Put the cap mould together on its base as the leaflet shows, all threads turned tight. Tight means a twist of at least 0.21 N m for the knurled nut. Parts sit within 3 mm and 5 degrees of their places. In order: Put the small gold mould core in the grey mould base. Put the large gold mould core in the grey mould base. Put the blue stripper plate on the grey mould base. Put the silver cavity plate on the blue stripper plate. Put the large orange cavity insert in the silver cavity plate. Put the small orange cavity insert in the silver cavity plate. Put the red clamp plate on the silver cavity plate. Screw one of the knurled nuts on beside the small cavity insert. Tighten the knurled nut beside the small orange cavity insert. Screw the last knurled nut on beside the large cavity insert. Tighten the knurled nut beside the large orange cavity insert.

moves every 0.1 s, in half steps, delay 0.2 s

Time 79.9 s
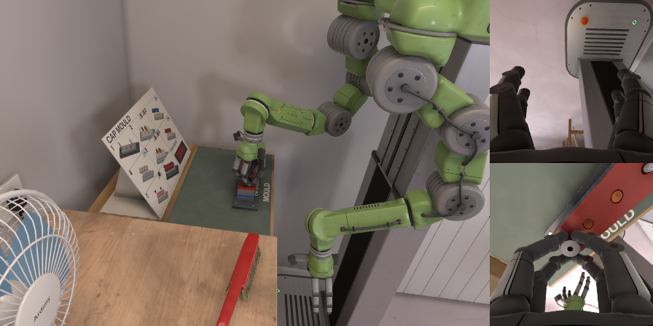C532 R518658477500600500584500555004t518488646i518508646m482506646r482492646e585612511 L575707414517599499505500600126t518574647i518426647m482426647r482574647e628604402

R495500505502618500500
R495500505500618500500
R497502508500618500500
R497500508500618500500e494510499
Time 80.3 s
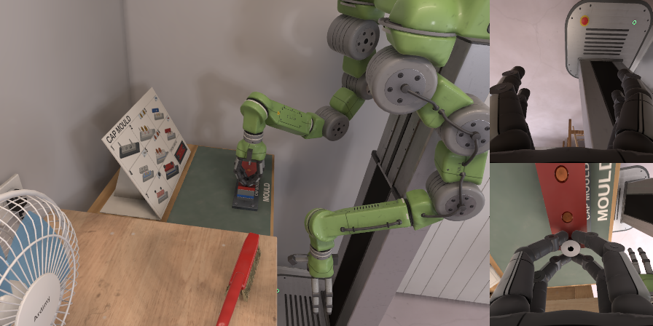C532 R518658477500600500596500472004t518489646i518508646m482507646r482493646e584616510 L575707413517599499505500600126t518574647i518426647m482426647r482574647e628604402

R497500506502618500500e496502499
R499500506502618500500e500498500
R499500506500618500500e500498500
R499502506500618500500e498500500
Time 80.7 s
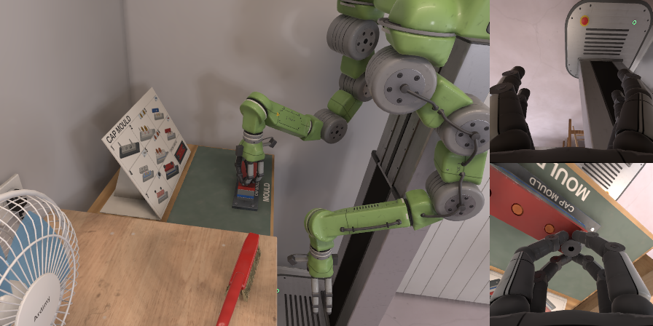C532 R518658477500600500541500409004t518489646i518509646m482507646r482494646e583619510 L575707413517599499505500600126t518574647i518426647m482426647r482574647e628604402

R499500506500618500500e498500500
R499500506500618500500e500498500
R499500506500618500500e500498500
R499500506500618500500e500502500
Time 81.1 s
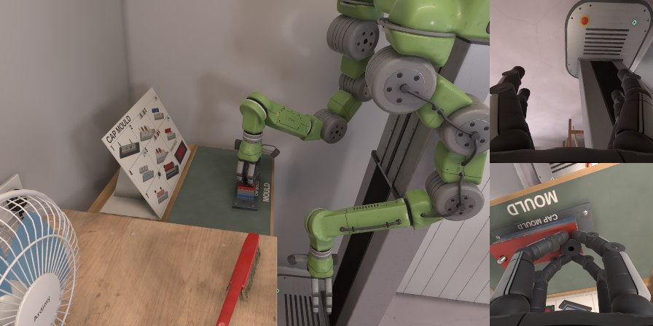C532 R518658477500600500458500409004t518489646i518509646m482507646r482494646e583619510 L575707414517599499505500600126t518574647i518426647m482426647r482574647e628604402

R499500504500620500500e500502500
R499500504500618500500
R499500504500618500500
R499500504500610500500
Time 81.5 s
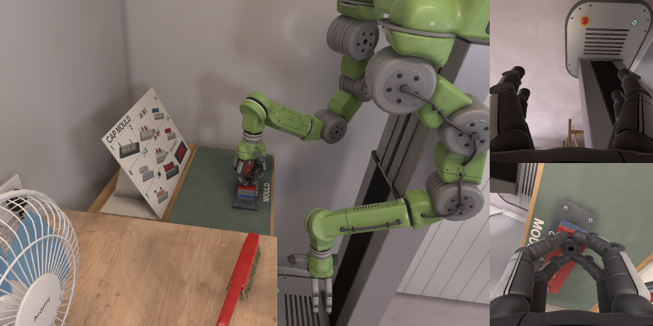C532 R518658477500600500404500474004t519489646i518509646m482507646r482494646e583619510 L575707414517599499505500600126t518574647i518426647m482426647r482574647e629604402

R499500504500570500500
hold
hold
hold
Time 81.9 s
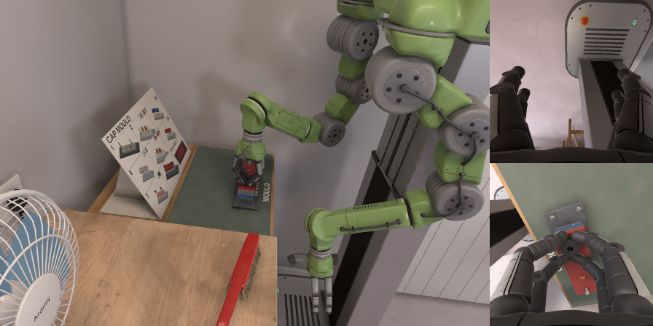C532 R518658478500600499407500536004t519488646i518508646m482506646r482493646e583622509 L575707414517599499505500600126t518574647i518426647m482426647r482574647e629604402

R502500502502494500500t500505498i500492497m500493497r500508496
R502498500502486500500t500501499i500499499m500500499r500501498
R502498500500474500500t500496500i500506500m500508500r500493500
R502500500500460500500t499495501i500508501m500511501r500491501
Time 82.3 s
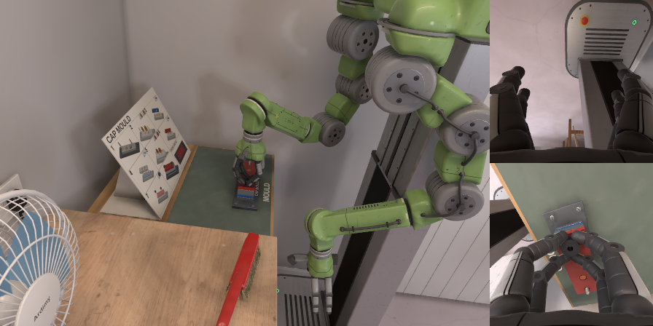C532 R518658478500600500406500534004t519488646i518508646m482506646r482493646e583622509 L575707414517599499505500600126t518574647i518426647m482426647r482574647e629604402

R502498500500428500500t499494501i500508500m500512501r500490500
R502498500500396500500i500507501m500507501
R500500500500380500500t500499500i500502500m500502500r500498500
R500500500500378500500
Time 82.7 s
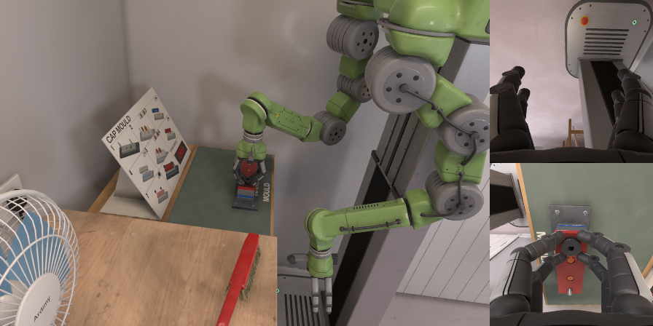C532 R518658478500600500400500493018t518483646i518517646m482517647r482483646e583620509 L575707414517599499505500600126t518574647i518426647m482426647r482574647e629604402

R500500502500380498500
R500500502500380498500
R500500500500378500500
R500500500500376500500
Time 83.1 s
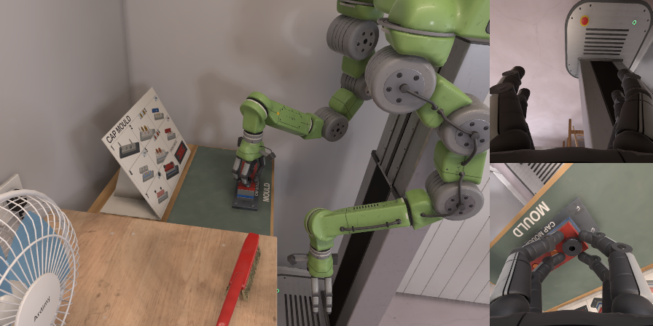C532 R518658478500600500442500418020t518482646i518518647m482518647r482482647e584617510 L575707414517599499505500600126t518574647i518426647m482426647r482574647e629604402

R500500500500376500500
R500500500500378500500
R500500500500378500500
R500500500498378500500
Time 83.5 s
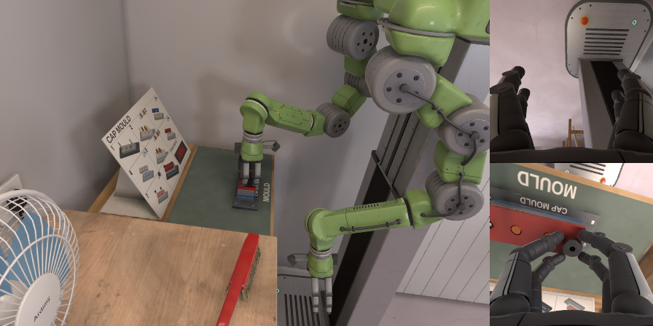C532 R518658478500600500529500404019t518482646i518518647m482518647r482483647e585613510 L575707414517599499505500600126t518574647i518426647m482426647r482574647e629604402

R502500502500378500500
R500498502500378500500
R500498500500378500500
R500500500500378500500
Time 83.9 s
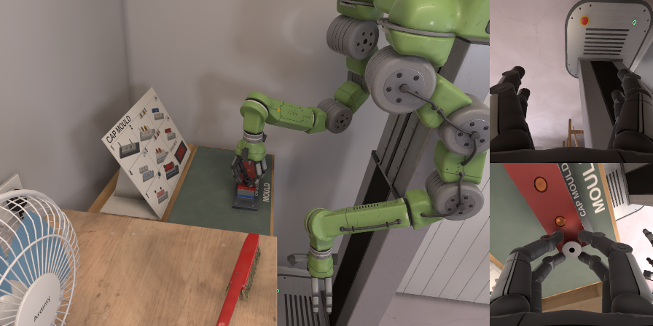C532 R518658478500600500593500462019t518482646i518518647m482518647r482483647e586609511 L575707414517599499505500600126t518574647i518426647m482426647r482574647e629604402

R500500500500378500500
R500500500500378500500e506472503 Le500502500
R502500500498378500500e504486503
R500500500498380500500
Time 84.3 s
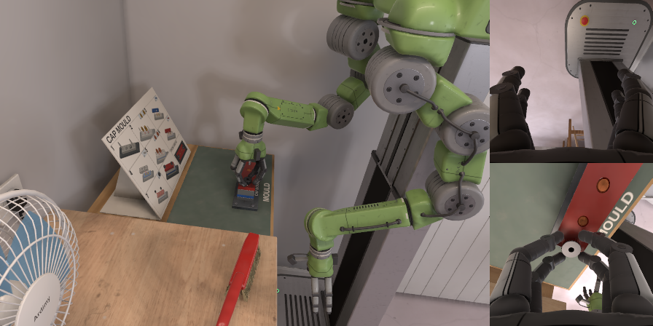C532 R518658478500600501587499549019t518482646i518518647m482518647r482483647e586605511 L575707414517599499505500600126t518574647i518426647m482426647r482574647e629604402

R500500500500380500500e502500500
R500498500500378502500e502504500 Le498494502
R500500502500376500500
R500500502500378500500e500498500
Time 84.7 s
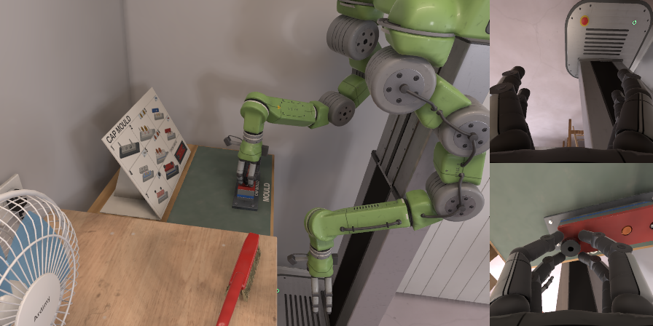C532 R518658478500600500517499599019t518482646i518518647m482518647r482483647e586603511 L575707414517599499505500600126t518574647i518426647m482426647r482574647e629605402

R500500500500378500500
R500500500500386500500e500496500
R500498500500428500500
hold
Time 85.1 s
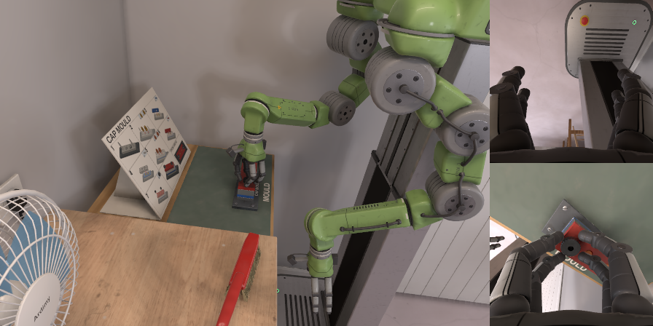C532 R518658478500600500433500575019t518482646i518518647m482518647r482483647e587603511 L575707414517599499505500600126t518574647i518426647m482426647r482574647e629605402

R500500502500496500500
hold
R500500500
Rt500502500i500497500m500497500r500503500
R500500500500504500500t500505500i500495500m500495500r500505500
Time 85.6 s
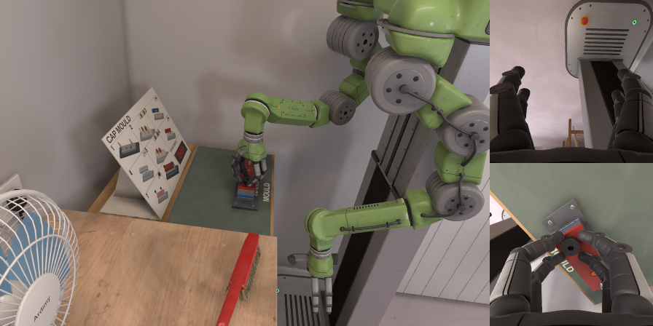C532 R518658478500600500419500559019t518482646i518518647m482518647r482483647e587602511 L575707414517599499505500600126t518574647i518426647m482426647r482574647e629605402

R500500500498508500500i500495500m500495500r500505500
R500498500498514500500t500505500i500495500m500495500r500505500
R500498500500518500500t500499500i500495500m500495500r500505500
R500500502500528500500i500495500m500495500r500505500
R500502502500542500500i500500499m500495500r500505500
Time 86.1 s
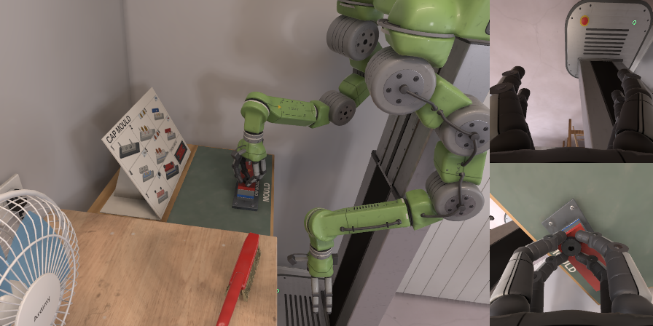C532 R518658477500600500422500563011t518487647i518513647m482513647r482488647e587602511 L575707414517599499505500600126t518574647i518426647m482426647r482574647e629605402

R500500500500574500500m500494500r500506500
R500500500500604500500t500504499i500495498m500496498r500505498
R500500500500620500500t500508497i500488496m500490495r500510495
R500500502500622500500t500512495i500482493m500484491r500516491
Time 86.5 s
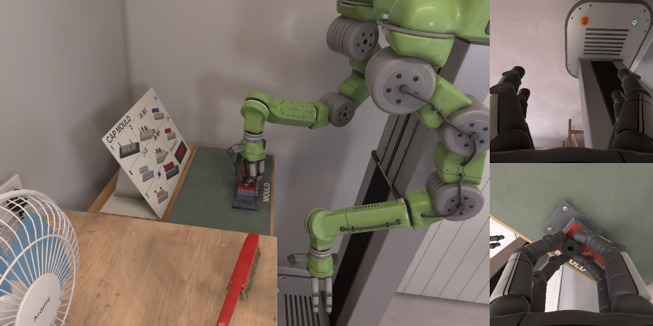C532 R518658478500600500448500585010t518485647i518511646m482509648r482491648e587604511 L575707414517599499505500600126t518574647i518426647m482426647r482574647e629605402

R498500500500622500500i500483492m500484491
R498500500500622500500t500510496r500516492
R498498500500622500500i500485493m500485493
R498498502500622500500
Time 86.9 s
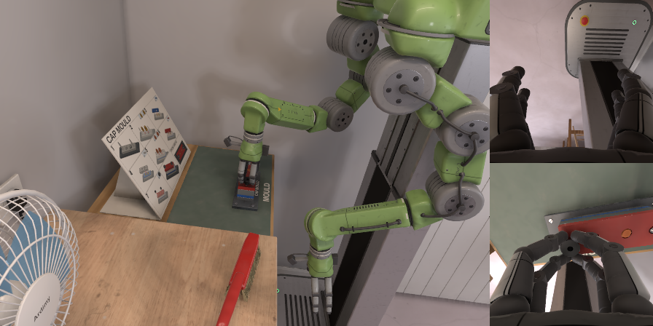C532 R518658478500600500533500594003t518489645i518507646m482506646r482493646e586609511 L575707414517599499505500600126t518574647i518426647m482426647r482574647e629605402

R498498502500622500500
R498498502500622500500
R498498502500624500500
R497498504500624500500
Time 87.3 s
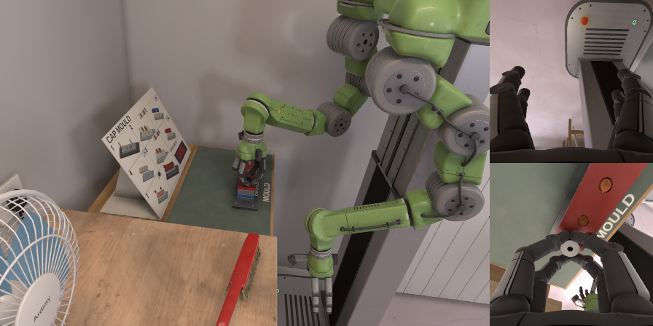C532 R518658477500600500594500533000t519491645i518506645m482506646r482493646e585613511 L575707414517599499505500600126t518574647i518426647m482426647r482574647e629605402

R497498504500622498500
R497500504500622498500
R497500504500622500500e494508497
R499498504502624500500e498500500
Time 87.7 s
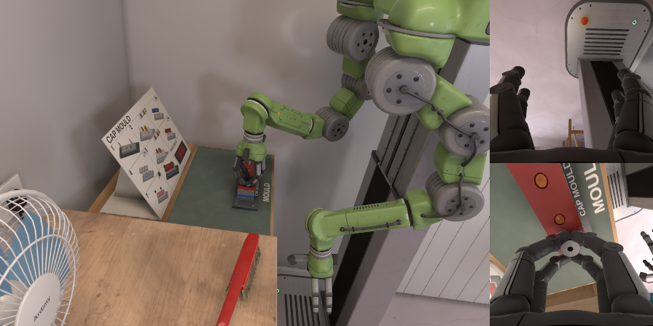C532 R518658477500600500585500447000t519491645i518506645m482506646r482493646e584617510 L575707414517599499505500600126t518574647i518426647m482426647r482574647e629605402

R499498504502624500500e498498500
R499500506500622500500e500498500
R501498506500622500500e500498500
R501498504500622500500e502498500
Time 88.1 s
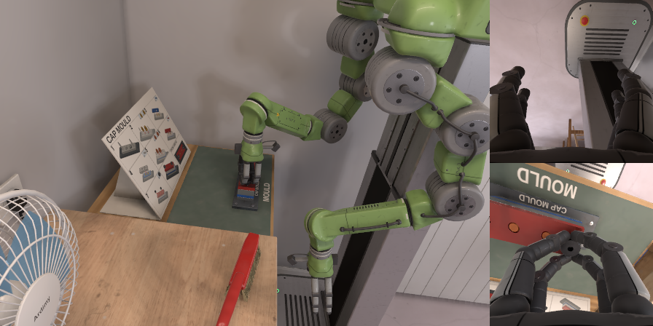C532 R518658477500600500511500401000t519491645i518506645m482506646r482494646e583619510 L575707414517599499505500600126t518574647i518426647m482426647r482574647e629605402

R501500504500622500500e502498500
R501500504500622500500e500498500
R501498504500622500500e500500500
R502498502500624500500
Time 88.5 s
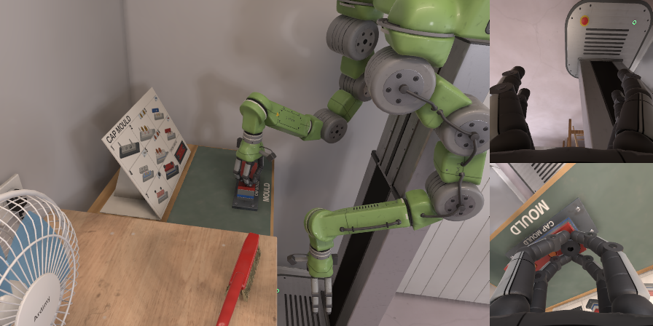C532 R518658477500600500429500429000t519491645i518507646m482506646r482494646e584618510 L575707414517599499505500600126t518574647i518426647m482426647r482574647e629605402

R502500502500622500500e498508500
R502498502500614500500
R504498503500572500500
R502498500500528500500
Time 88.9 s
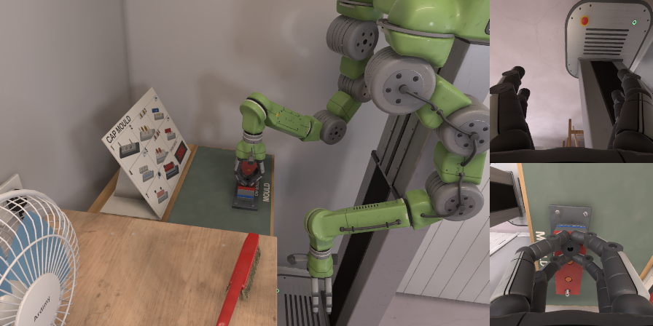C532 R517658477500600500401500511000t519491645i518506646m482506646r482494646e583620510 L575707414517599499505500600126t518574647i518426647m482426647r482574647e629605402

hold
hold
R502498500500492500500t499507497i500485493
R502498500500486500500t499504498i500491495m500491495r500509495
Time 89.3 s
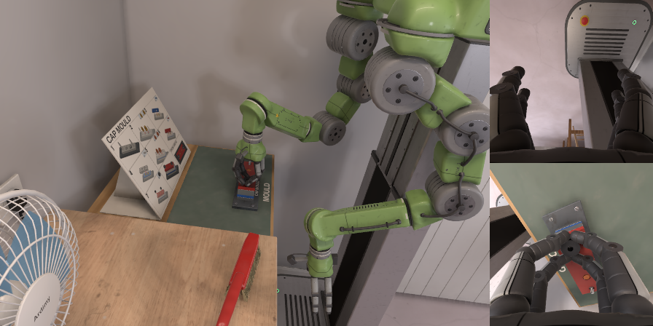C532 R518658477500600500410500543000t519491645i518506646m482506646r482494646e583621509 L575707414517599499505500600126t518574647i518426647m482426647r482574647e629605402

R502498500500476500500t499497500i500502499m500502499r500498499
R502498500500462500500t499492502i500510501m500510501r500491501
R502498500500428500500t499492502i500510501m500511501r500490501
R502498500500396500500t499493502i500509501m500511501r500489501
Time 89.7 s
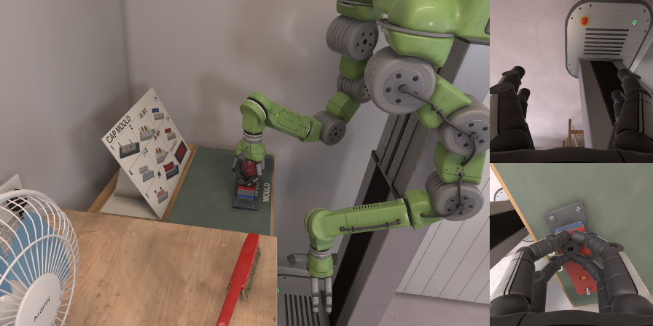C532 R518658477500600500406500534002t519490645i518508646m482507646r482492646e583620509 L575707414517599499505500600126t518574647i518426647m482426647r482574647e629605402

R502500502500382500500t500497500m500505500r500494500
R500500502500378500500t500500499i500501500m500501500r500498500
R500500500500378500500t500501500r500501500
R500500500500378500500t500501500e506476503 Le500502500
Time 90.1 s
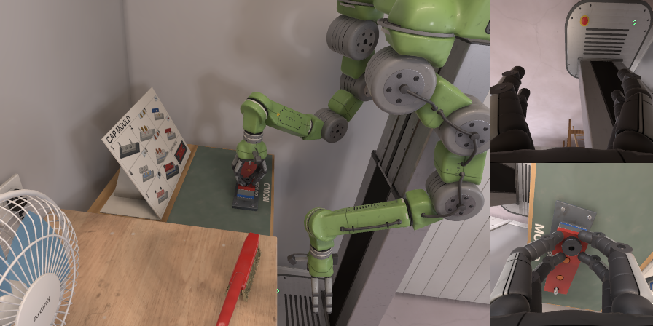C532 R518658478500600500405500468020t518482647i518518647m482518647r482482647e584618510 L575707414517599499505500600126t518574647i518426647m482426647r482574647e629605402

R500500500500378500500i500499500
R500500500500378500500
R500500500500378500500
R500500502500378500500
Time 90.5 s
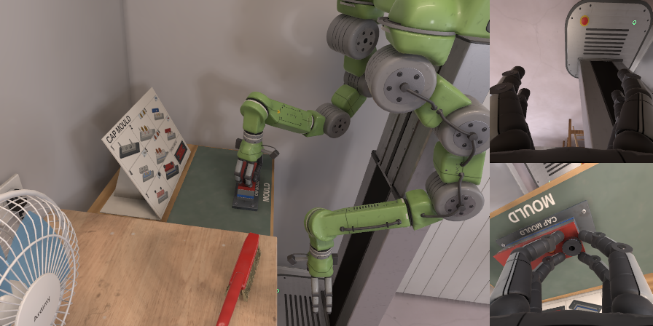C532 R518658478500600500467500406019t518483647i518518646m482517646r482482647e585613510 L575707414517599499505500600126t518574647i518426647m482426647r482574647e629605402

R500500502500380500500
R500500500500378500500
R500500500500378500500
R500500500500378500500
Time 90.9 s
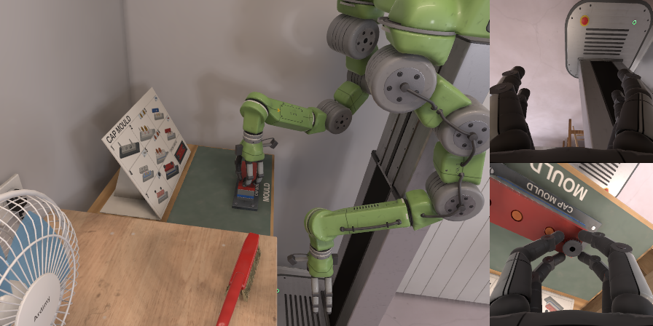C532 R518658478500600500552500415018t518483647i518517646m482517646r482483647e586610511 L575707414517599499505500600126t518574647i518426647m482426647r482574647e629605402

R500500500500378500500
R502500500500378500500
R500498500500378500500
R500498502500378500500
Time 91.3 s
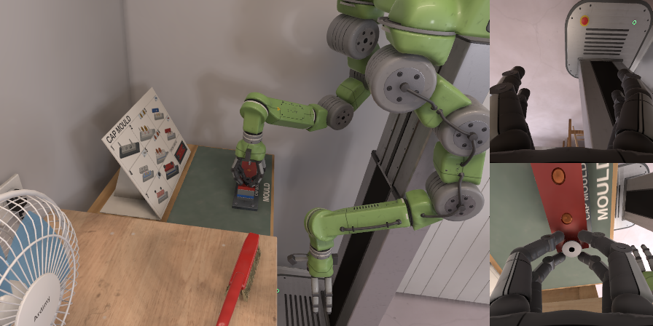C532 R518658478500600500599500488018t518483647i518517646m482517646r482483647e586606511 L575707414517599499505500600126t518574647i518426647m482426647r482574647e629605402

R500500502498378500500e504496501
R500500500498378500500
R500500500500378502500e502502500
R500498500500378502500e502506500 Le496492501
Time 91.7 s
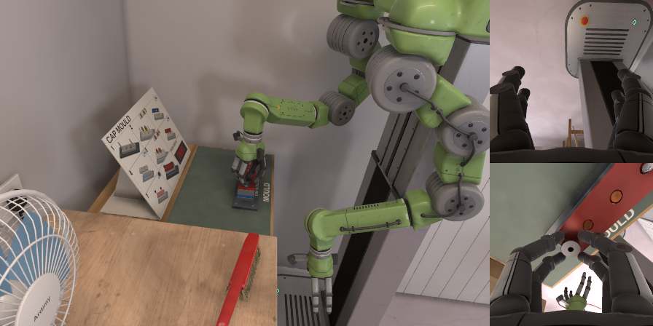C532 R518658478501600500571500570018t518483647i518517646m482517646r482483647e586603511 L575707414517599499505500600126t518574647i518426647m482426647r482574647e629605402

R500500500500378500500
R500500500500378500500e498498500
R500502502500378500500
R500500502500386500500e500500500
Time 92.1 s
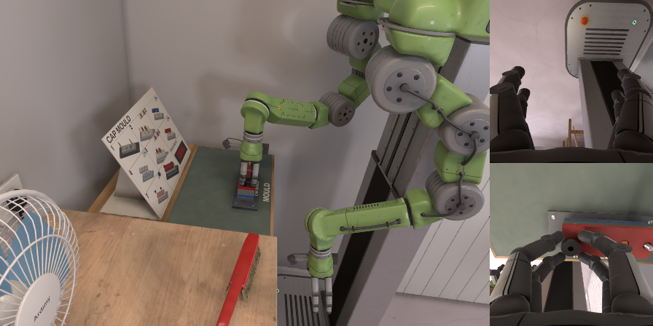C532 R518658477500600500490500599018t518483647i518517646m482517646r482483647e586603511 L575707414517599499505500600126t518574647i518426647m482426647r482574647e628604402

R500498500500428500500
R500498500500472500500
hold
hold
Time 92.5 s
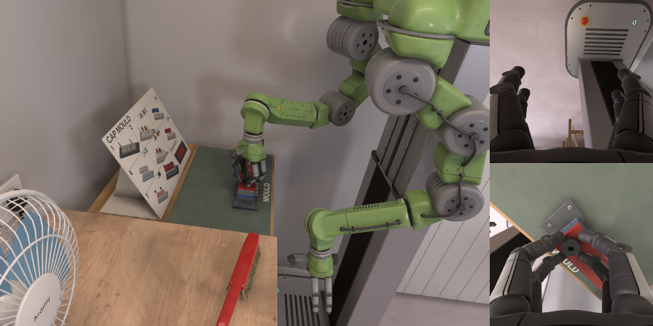C532 R518658478500600500425500566018t518483647i518517646m482517646r482483647e587603511 L575707414517599499505500600126t518574647i518426647m482426647r482574647e629605402

R500500500500504500500t500503500i500497500m500498500r500503500
R500500500500510500500t500505500i500495500m500495500r500505500
R500500500500514500500r500505500
R500500500500518500500t500505500i500495500m500495500r500505500
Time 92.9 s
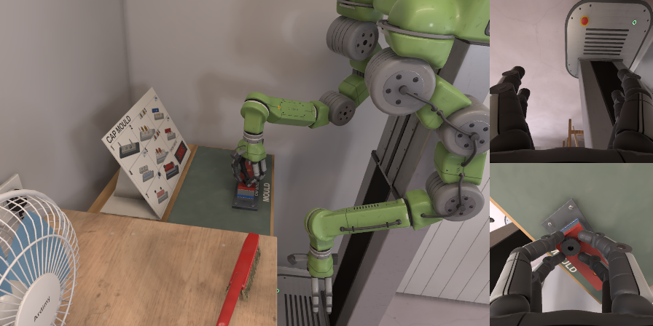C532 R518658478500600500424500565017t518483646i518517647m482517646r482483647e587603511 L575707414517599499505500600126t518574647i518426647m482426647r482574647e629605402

R500500500500528500500t501500500i500495500m500495500r500505500
R500500502500544500500t500499500i500498500m500495500r500505500
R500500502500574500500i500501500m500495500r500506500
R500502500500604500500i500501500m500500499r500506500
